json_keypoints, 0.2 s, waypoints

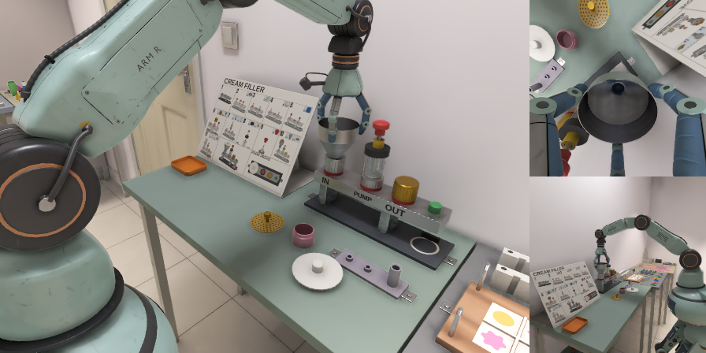R 579 -229 223, -1 -1 -100, 100 -4 -1, 95, tips 0 -55 147, 48 28 147, -47 27 147. Base. Camera -219 -378 519, 81 35 -48, 40 -92 0
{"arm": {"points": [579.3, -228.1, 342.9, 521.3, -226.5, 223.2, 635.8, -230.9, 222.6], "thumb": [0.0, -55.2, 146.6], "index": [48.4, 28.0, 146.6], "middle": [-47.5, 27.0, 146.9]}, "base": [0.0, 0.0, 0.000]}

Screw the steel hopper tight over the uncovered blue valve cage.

{"arm": {"points": [577.9, -226.8, 343.0, 550.6, -186.1, 222.6, 606.8, -268.3, 223.3], "thumb": [0.0, -35.4, 144.7], "index": [21.2, 12.1, 141.8], "middle": [-19.5, 13.0, 141.9]}, "base": [0.2, -0.4, 0.000]}
